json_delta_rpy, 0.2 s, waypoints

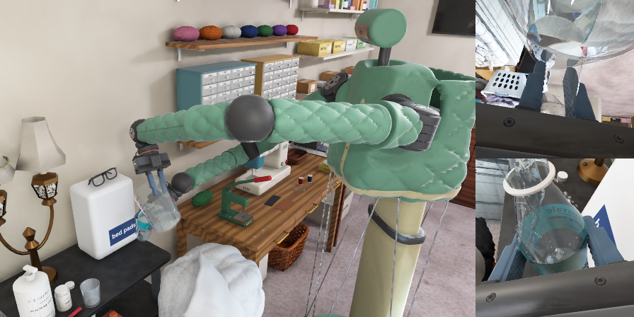R 915 -42 157, 71 49 -50, 69 -61 39, 61. L 844 83 348, -24 50 -83, -90 -44 0, 22. Camera 787 1165 913, -17 -91 -38, -98 17 4

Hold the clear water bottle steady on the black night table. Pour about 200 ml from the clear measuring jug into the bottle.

{"right": {"position": {"x": -0.2, "y": -0.2, "z": 0.5}, "rotation": {"roll": -0.1, "pitch": 0.0, "yaw": 0.1}, "grip": 0.53}, "left": {"position": {"x": 0.1, "y": -0.8, "z": 1.4}, "rotation": {"roll": 0.2, "pitch": 0.2, "yaw": 0.0}, "grip": 0.11}}
